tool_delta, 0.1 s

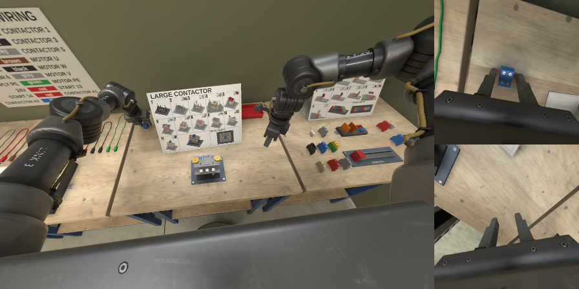R 217 495 368, 0 100 0, 49 0 87, 34. L -417 624 582, -3 96 29, 99 0 12, 40. Base. Head -7 55. Camera 647, 0 82 57, 100 0 0

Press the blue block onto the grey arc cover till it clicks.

R500500500 L500499500501501500471 B500500500 E500500
